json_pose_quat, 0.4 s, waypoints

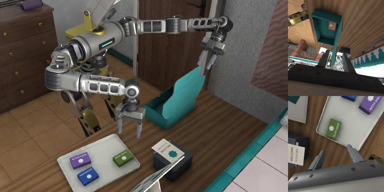R 511 -294 100, 6 -16 -99, -94 -35 0, 71. L 597 150 260, -5 -62 -79, 100 -7 0, 40. Base. Camera 1043 -920 928, -47 64 -61, 79 61 3
{"right": {"position": [0.511, -0.294, 0.100], "rotation": [0.047, 0.818, -0.570, 0.069], "gripper": 0.071}, "left": {"position": [0.597, 0.150, 0.260], "rotation": [0.222, 0.691, 0.644, -0.241], "gripper": 0.040}, "base": [0.000, 0.000, 0.000]}

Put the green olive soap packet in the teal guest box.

{"right": {"position": [0.535, -0.359, 0.080], "rotation": [0.066, 0.629, -0.772, 0.054]}, "left": {"position": [0.597, 0.151, 0.260]}}
